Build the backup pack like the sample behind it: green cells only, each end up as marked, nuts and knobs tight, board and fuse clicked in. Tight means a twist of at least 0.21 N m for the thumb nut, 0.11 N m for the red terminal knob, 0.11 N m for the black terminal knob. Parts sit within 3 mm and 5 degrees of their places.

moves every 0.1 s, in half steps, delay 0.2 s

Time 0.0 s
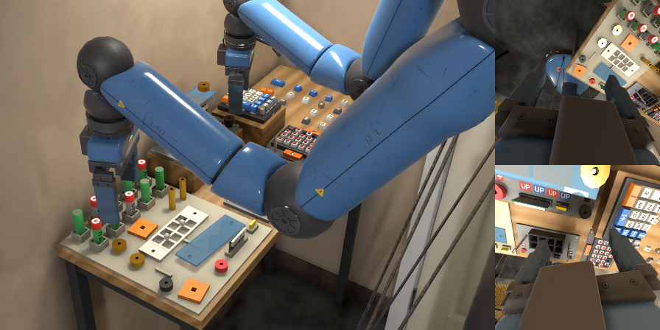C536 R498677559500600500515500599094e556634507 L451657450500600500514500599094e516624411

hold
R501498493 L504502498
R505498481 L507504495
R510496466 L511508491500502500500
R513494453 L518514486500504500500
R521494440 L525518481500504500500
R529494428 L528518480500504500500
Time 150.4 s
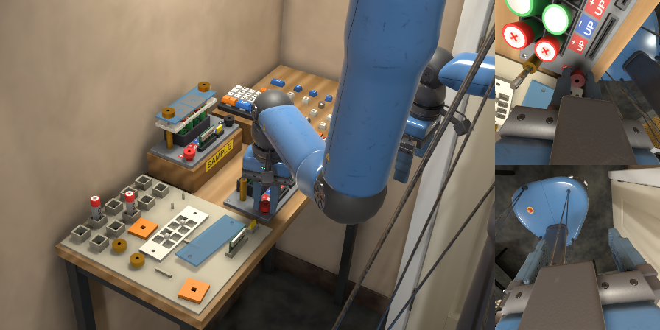C536 R587693521500600500559500581094e649614475 L512709507499600500589500454022e535636431

L498500497498608501500
L498500497498608501500
L498500497498608501500
L498500497497608499500
L496500498497608499500
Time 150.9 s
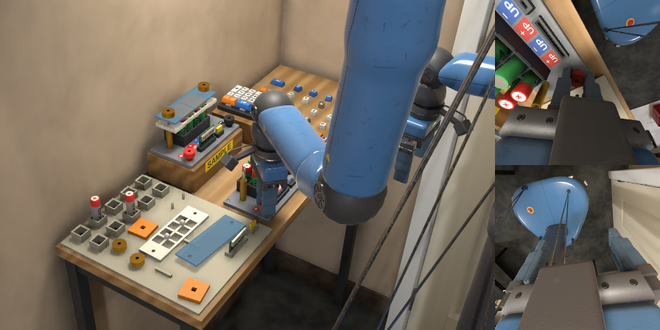C536 R587693521500600500559500581094e649614475 L512709506499600500505500400022e535636431

L496500498498608501510
L497500499498608501500
L497500499498602501500
L497500499498564501500
L497500499498514501500
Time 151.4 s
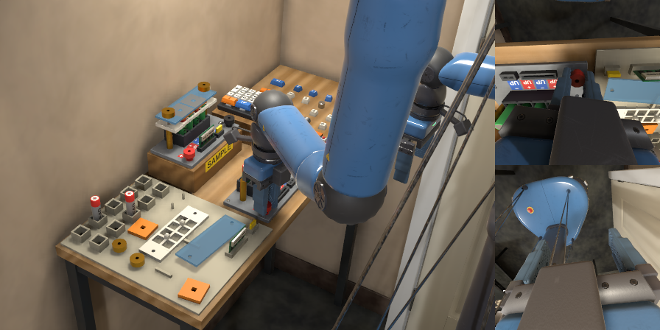C536 R587693521500600500559500581094e649614475 L512709506500600500417500444022e535636431

L500500500501456502500
L500500500501412502500
L500498500500394500500
L500498500500392500500
L500500500501392502500
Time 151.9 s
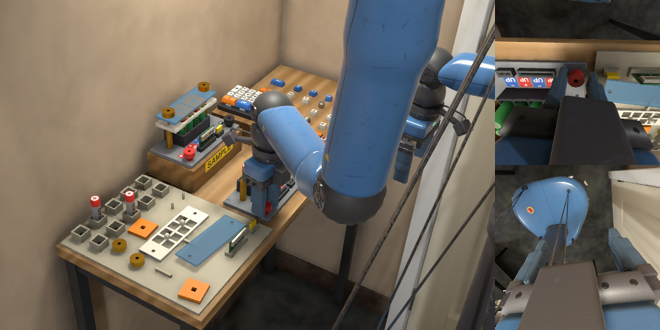C536 R587693521500600500559500581094e649614475 L511709506499600499442499418032e535636431

L500500500501392502500
L500500500501392502500
L500500500503392501500
L500500500502392499500
L500500500500392500500
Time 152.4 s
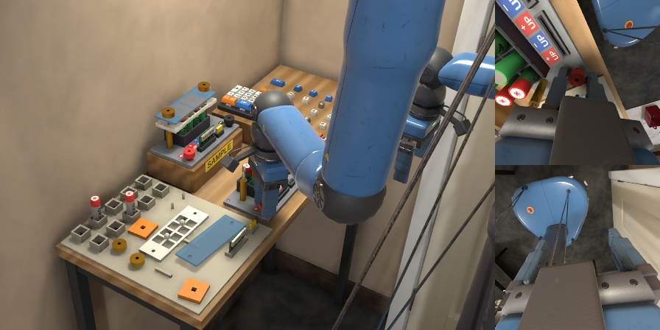C536 R587693521500600500559500581094e649614475 L511709506499600500550500413032e535636431

L500498500500390500500
L500498500501390502500
L500500500501392502500
L500500500502392499500
L500500500502392499500
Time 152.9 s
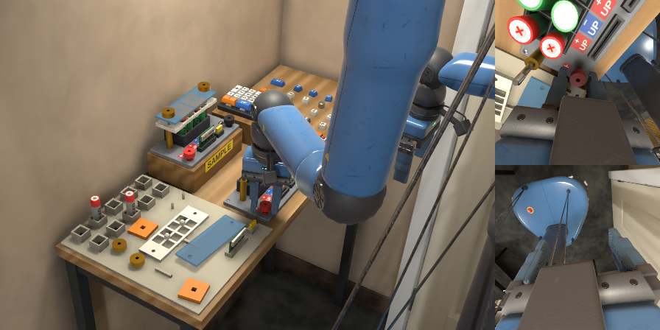C536 R587693521500600500559500581094e649614475 L511709506499600499599501489032e535636431

L500500500501392502500
L500500500501390502500
L500500500500392500500
L502500499502392499500
L500498500503392501500
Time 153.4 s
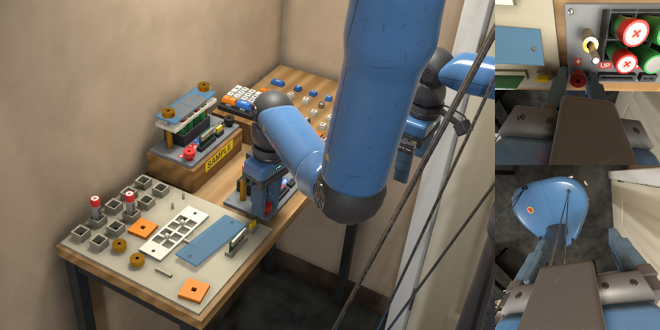C536 R587693521500600500559500581094e649614475 L511709506499600499551501586032e535636432

L500498500501392502500
L500500500500392500500
L500500500500390500500
L500500500501390502500
L500500500501392502500
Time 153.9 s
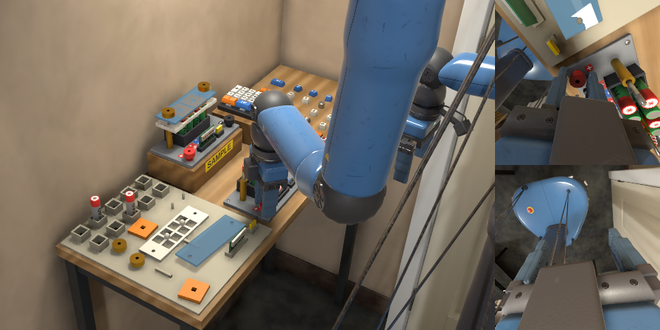C536 R587693521500600500559500581094e649614475 L511709506499600499451500587032e535636432

L500500500503392501487
L500498500503392501500
L500500500500400500500
L500500500500438500500
hold
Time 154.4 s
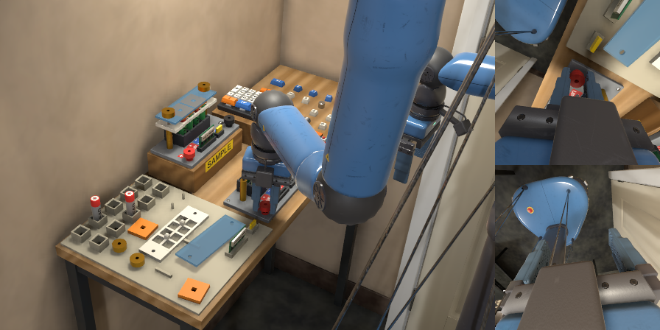C536 R587693521500600500559500581094e649614475 L512709506499600499400499504022e535636431

L498500501500496500500
hold
hold
L498500501500548500500
L498500501500594500500
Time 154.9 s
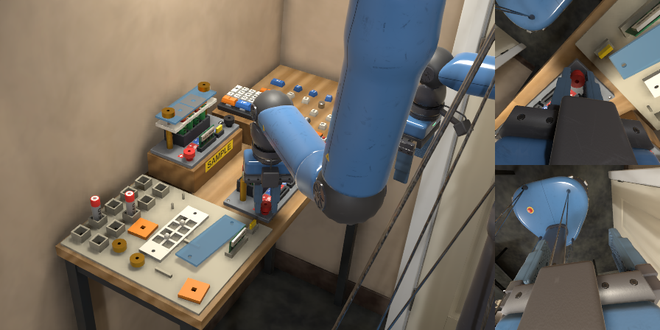C536 R587693521500600500559500581094e649614475 L512709506499600499400499494022e535636431

L498500501500608500500
L500500500500608500500
L500500500500608500500
L500500500497610499500
L500500500497610499500
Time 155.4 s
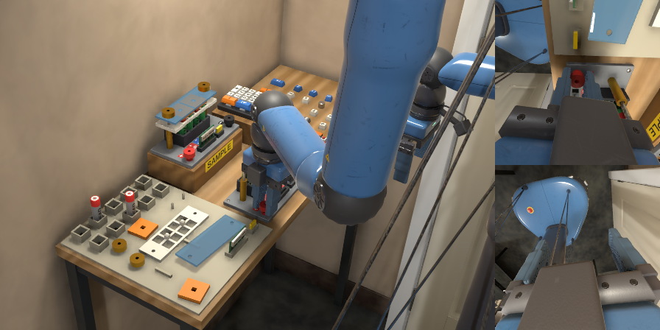C536 R587693521500600500559500581094e649614475 L511709506499600500439499579022e535636431

L502500499497608499500
L502500499497608499500
L501500497497608499500
L501500497499608498500
L501500497497610499500
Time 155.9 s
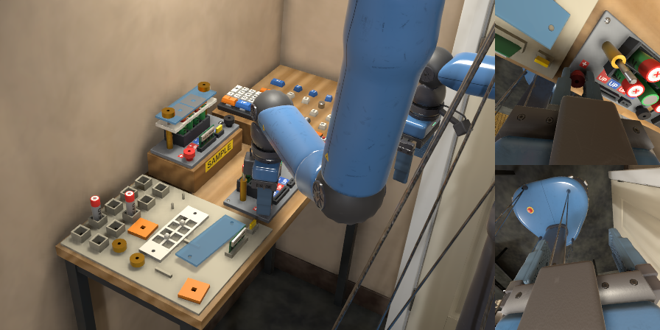C536 R587693521500600500559500581094e649614475 L511709507499600500528501596022e535636431

L501500497497610499500
L500500496497608499500
L500500496497608499500
L500500496497608499500
L500500496498608501500
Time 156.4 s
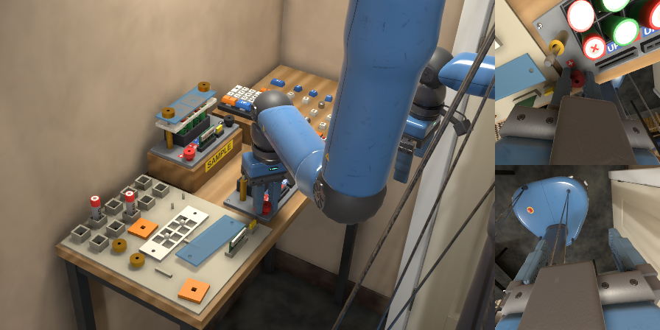C536 R587693521500600500559500581094e649614475 L512709507499600500599501514022e535636431

L500500496498608501500
L497500495496608500500
L497500495496610500500
L497500495498610501500
L496500498498608501500
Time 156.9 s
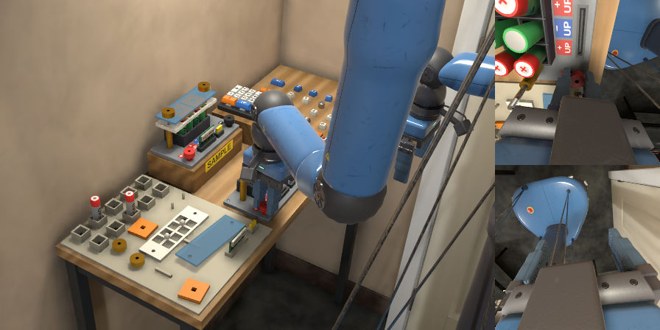C536 R587693521500600500559500581094e649614475 L512709507500600500570500428022e535636431

L496500498498608501500
L496500498498608501500
L496500498498608501500
L496500498498608501510
L496500498498608501500
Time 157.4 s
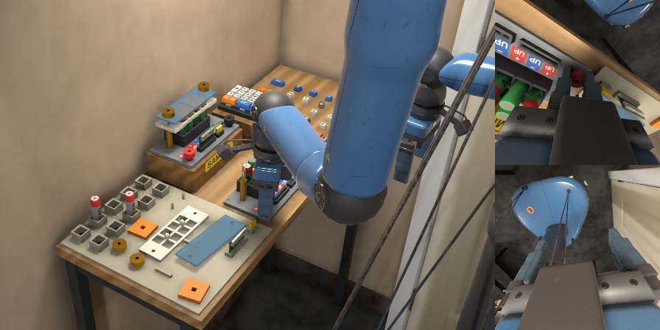C536 R587693521500600500559500581094e649614475 L512709506499600500464500407022e535636431

L497500499498600501500
L497500499498562501500
L498500501498514501500
L500500500500458500500
L500500500500414500500
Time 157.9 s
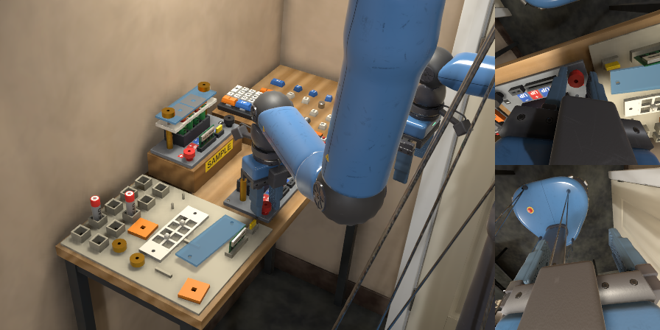C536 R587693521500600500559500581094e649614475 L511709506499600499414499450032e535636431

L500500500500394500500
L500498500501392502500
L500498500501392502500
L500500500503392501500
L500500500503392501500
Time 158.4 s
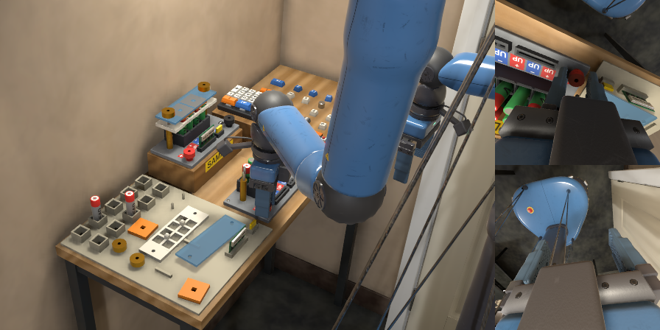C536 R587693521500600500559500581094e649614475 L511709506499600499480499402032e535636431

L500500500500392500500
L500498500500392500500
L500498500501392502500
L500500500501392502500
L500500500502392499500
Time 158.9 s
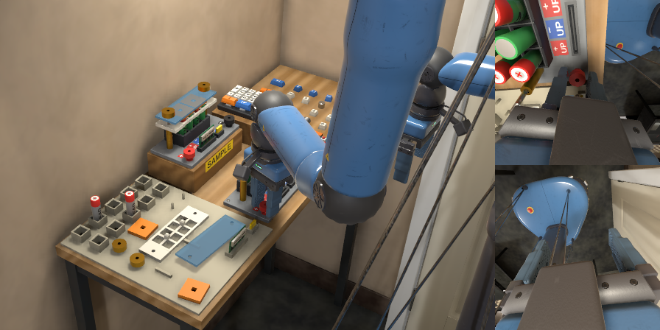C536 R587693521500600500559500581094e649614475 L511709506499600499580501441032e535636431

L500500500502394499500
L500500500500392500500
L500498500501392502500
L500498500501392502500
L500500500500392500500
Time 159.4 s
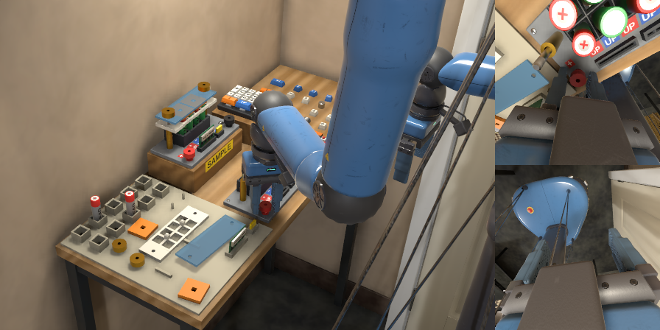C536 R587693521500600500559500581094e649614475 L511709506499600499592501539032e535636431

L500500500502392499500
L500500500503392501500
L500500500501392502500
L500498500500394500500
L500498500500394500500
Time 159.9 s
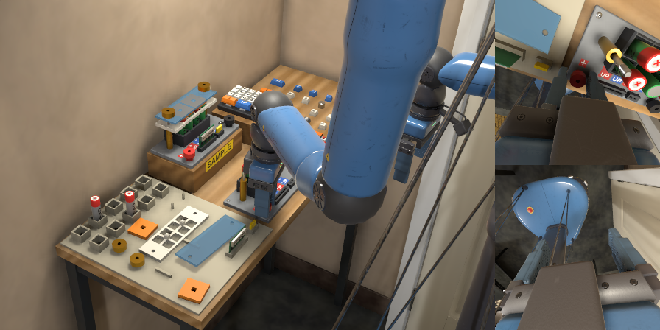C536 R587693521500600500559500581094e649614475 L511709506499600499513501599032e535636431

L500500500501392502500
L500500500501392502500
L502500499503392501500
L500498500503392501485
L500500500501392502500
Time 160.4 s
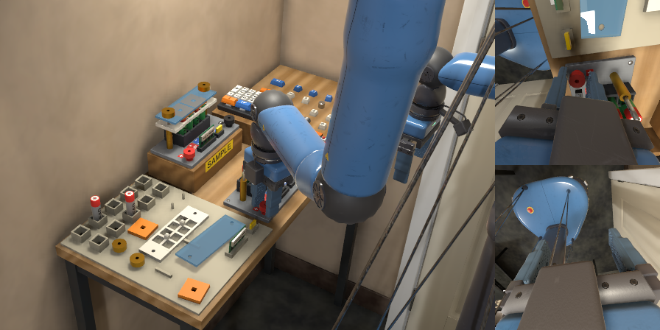C536 R587693521500600500559500581094e649614475 L511709506499600499422500562032e535636431

L500500500500400500500
L500500500500438500500
hold
hold
hold
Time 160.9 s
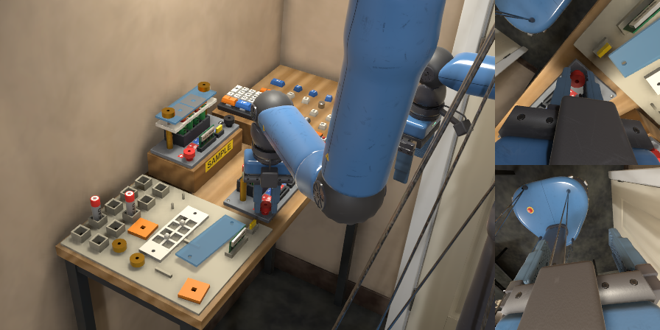C536 R587693521500600500559500581094e649614475 L512709506499600499400499498022e535636431

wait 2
L498498501500546500500
L498498501500592500500
L498498501500606500500
L500500500500608500500
L500500500499610498500
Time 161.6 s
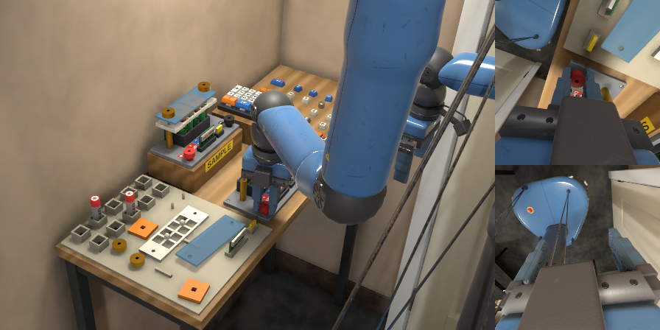C536 R587693521500600500559500581094e649614475 L511709506499600499409499542022e535636431

L500500500497610499500
L500500500497608499500
L502500499497608499500
L502500499497610499500
L501500497497610499500
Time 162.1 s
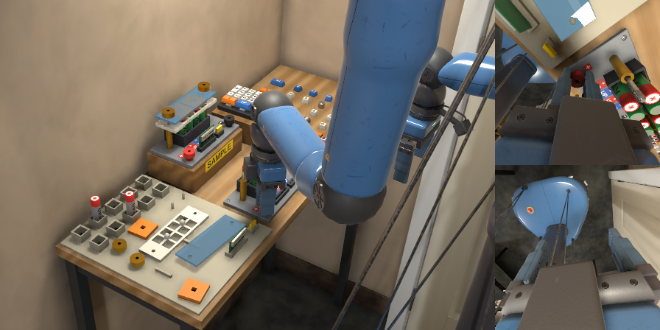C536 R587693521500600500559500581094e649614475 L511709506499600500501500600022e535636431

L501500497497608499500
L501500497496608500500
L501500497496610500500
L500500496497610499500
L500500496498608501500
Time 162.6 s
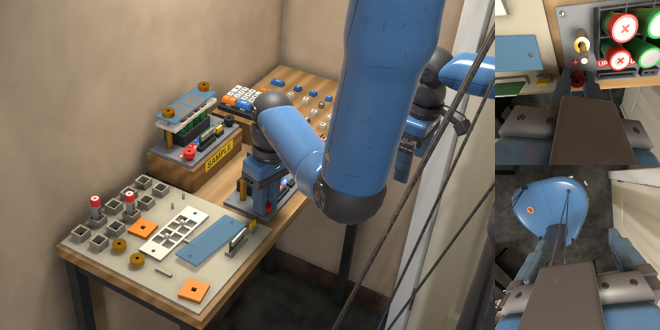C536 R587693521500600500559500581094e649614475 L511709507499600500587500549022e535636431

L500500496497608502500
L500500496496610500500
L499500494498610501500
L497500495498610501500
L499500498498612501500
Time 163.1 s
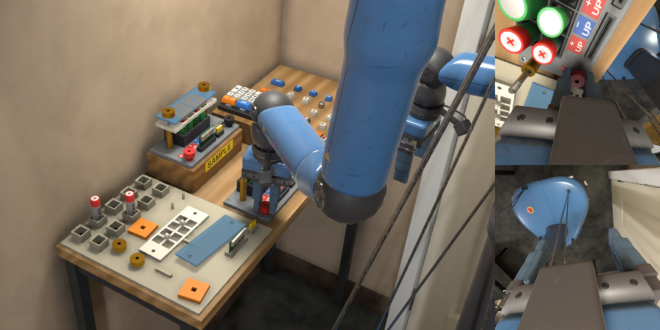C536 R587693521500600500559500581094e649614475 L512709506499600500587500451024e535636431

L501500502498612501500
L503500501498612501500
L502500499497612499500
L501500497499604498504
L501500497500564500500
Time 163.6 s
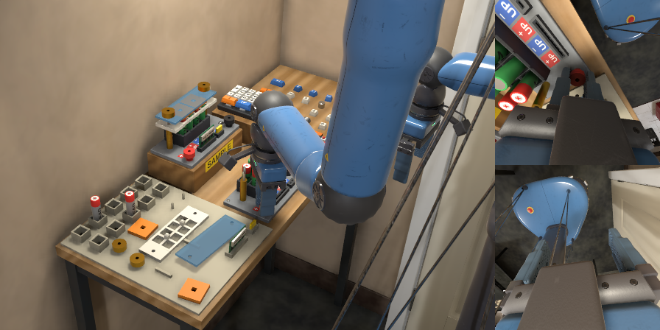C536 R587693521500600500559500581094e649614475 L511709506499600499501499400024e535636432

L501500497500522500500
hold
hold
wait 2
L501500497498544501500
L501500497497588499500
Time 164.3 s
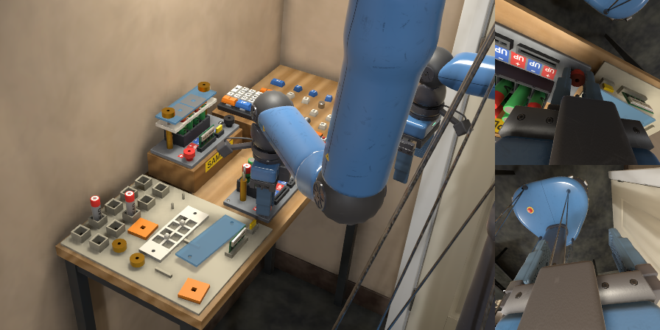C536 R587693521500600500559500581094e649614475 L511709506499600500472500404022e535636431

L501500497497604499500
L499500498498598501500
L499500498500560500500
L499500498500520500500
hold
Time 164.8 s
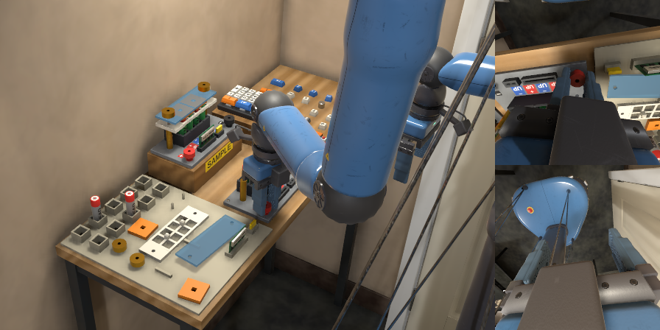C536 R587693521500600500559500581094e649614475 L512709506499600500417499444023e535636431

hold
L499500498498500501510
hold
hold
L498500501500500500500
L498498501500476500500
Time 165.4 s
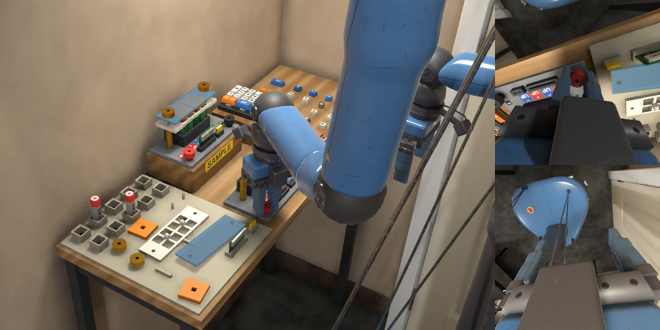C536 R587693521500600500559500581094e649614475 L512709506499600499413499452032e535636431

L500498500500434500500
L500500500501406502500
L500500500501396502500
L500500500502396499500
L500500500502396499500
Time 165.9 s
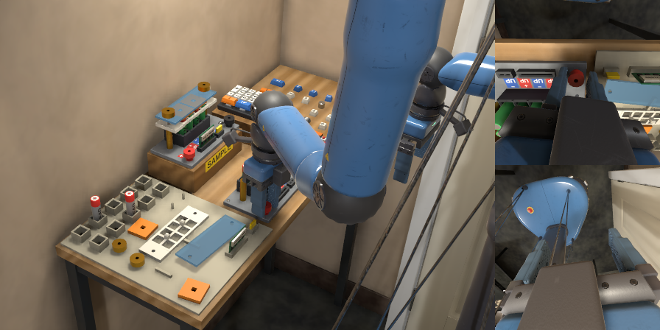C536 R587693521500600500559500581094e649614475 L511709506499600499449499414032e535636431

L500500500501396502485
L500500500501396502500
L500498500500420500500
L500498500500462500500
L502498499500490500500
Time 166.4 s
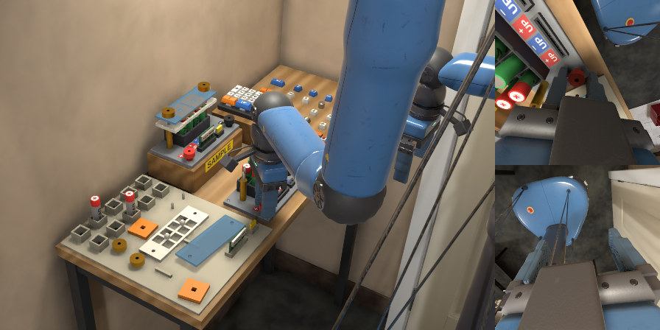C536 R587693521500600500559500581094e649614475 L511709506499600500543500410023e535636431

hold
hold
L502498499500528500500
L502498499500558500500
L502498499499570498500
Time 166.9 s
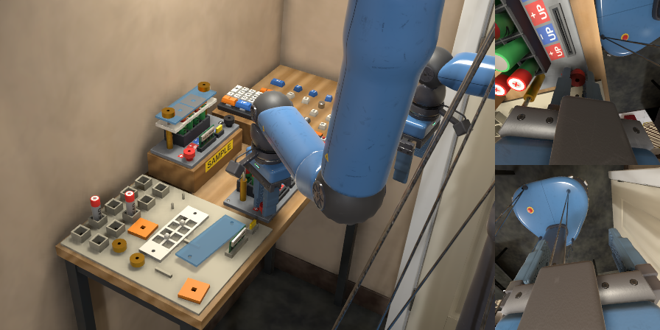C536 R587693521500600500559500581094e649614475 L511709506499600500544500410022e535636431

L502500499497570499500
L501500497500554500500
L501500497500534500500
L501500497500526500500
L501500497498524501500
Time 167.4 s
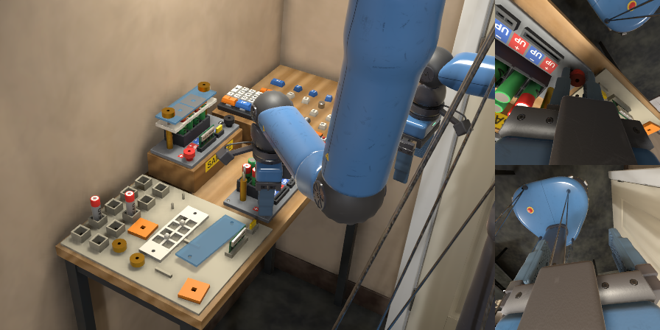C536 R587693521500600500559500581094e649614475 L511709506499600500495500400023e535636431

L501500497497524499500
L501500497499522498500
L499500498500512500500
hold
hold
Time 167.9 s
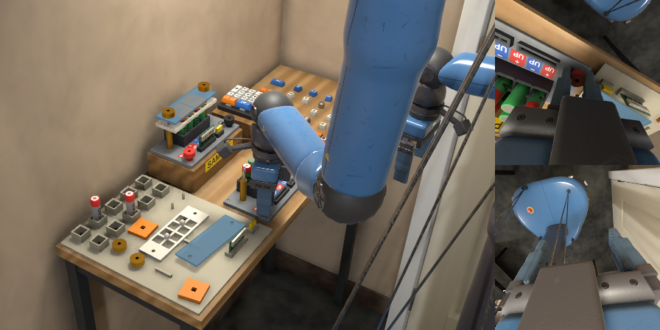C536 R587693521500600500559500581094e649614475 L511709506499600500475500403022e535636431

L499500498500500500510
hold
hold
hold
L500492500
L500480500
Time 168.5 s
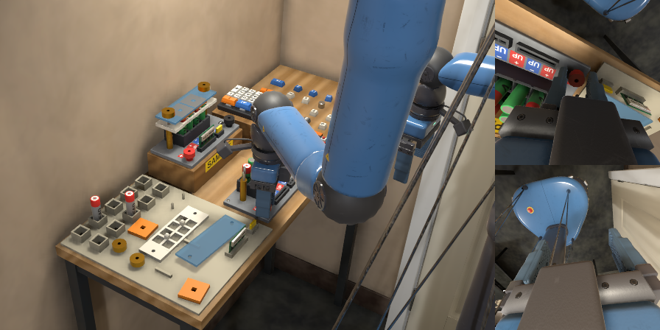C536 R587693521500600500559500581094e649614475 L511709506499600500475500403032e535636431

L492468493500490500530
L476460482500472500500
L458466471500456500500
L446482462500446500500
L443492461500442500500
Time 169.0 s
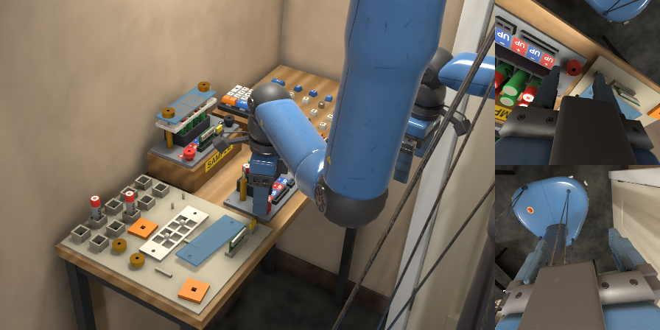C536 R587693521500600500559500581094e649614475 L508702504499600500490500401062e536636428

L444498465500440500500
L441500474500440500500
L441500481500438500500
L438500487500440500500
L432500493498440501500
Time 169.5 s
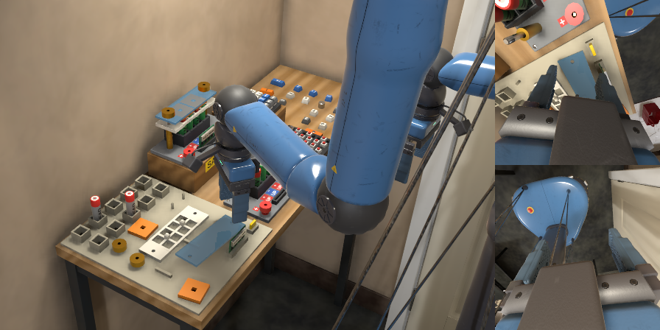C536 R587693521500600500559500581094e649614475 L493700495500600500540500408062e535636427

L427502498498446501500
L425506501500456500500
L438512501501472502500
L463516500501488502500
L485514502
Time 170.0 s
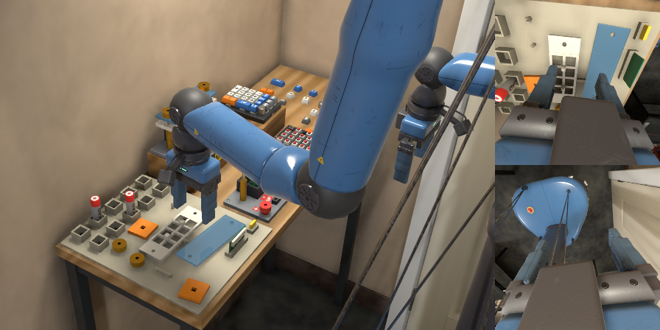C536 R587693521500600500559500581094e649614475 L474701493500600500581500441062e527635434

L496506500
hold
L502500499
hold
L500506500
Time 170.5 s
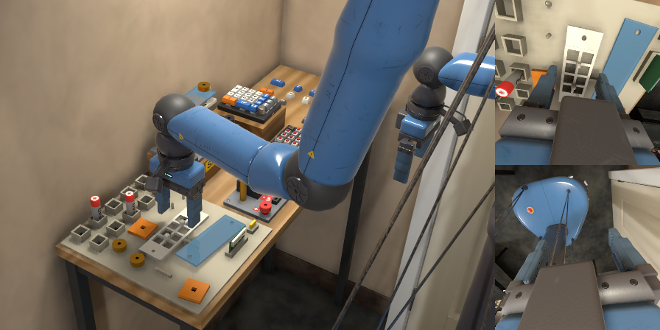C536 R587693521500600500559500581094e649614475 L469704493500600500584500446062e525634436

L501514502500502500500
L501522502
L500528500
L500528500
L500524500
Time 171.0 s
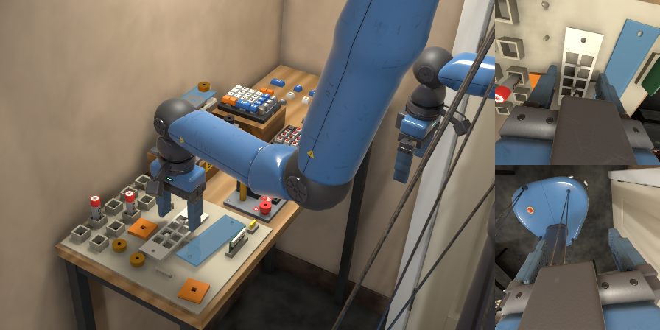C536 R587693521500600500559500581094e649614475 L469708493500600500583500445062e524634437

L500516500
hold
hold
L500500500499500498485
hold
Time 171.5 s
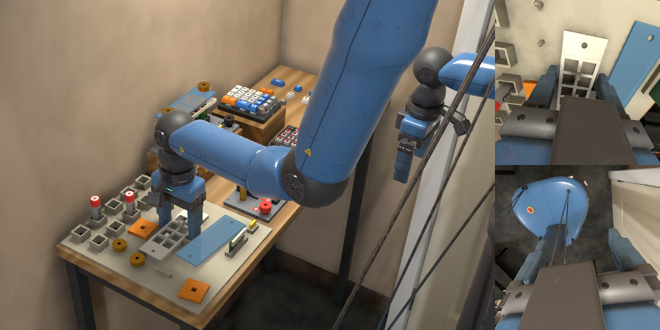C536 R587693521500600500559500581094e649614475 L469713493500600500583500445062e523634438

hold
hold
L502498499
hold
hold
